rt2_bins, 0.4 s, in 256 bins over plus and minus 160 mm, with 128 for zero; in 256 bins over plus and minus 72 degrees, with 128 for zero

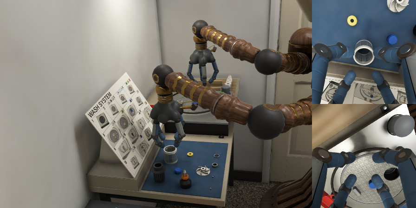R 598 -159 1016, -2 -1 -100, -16 99 0, 55, tips 0 -37 179, 37 0 179, 0 37 179, -37 0 179. L 716 354 966, 0 0 -100, -78 63 0, 59, tips 0 39 179, 40 0 179, 0 -39 179, -39 0 179. Camera 507 1494 1679, 19 -88 -43, -98 -17 -10

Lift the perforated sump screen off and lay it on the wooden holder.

0 186 185 113 127 128 111 183 128 128 128 128 128 128 128 128 128 128 128 128 128 128 128 128 128 128 178 128 128 128 128 128 128 128 128 128 128 128 128
